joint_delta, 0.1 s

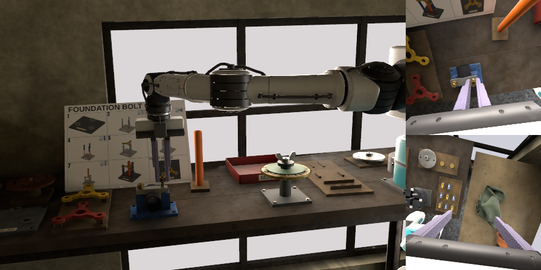R joints 6 122 5 95 124 -98 7, 347 -480 324, 0 0 -100, 0 -100 0, 128. L joints 114 85 -116 66 93 -88 156, 369 668 104, 0 0 -100, -8 -100 0, 16. Torso joints 337. Base. Camera -718 797 471, 95 -22 -22, -23 -97 -3

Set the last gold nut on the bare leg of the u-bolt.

L497500499501501504500484 B500500500
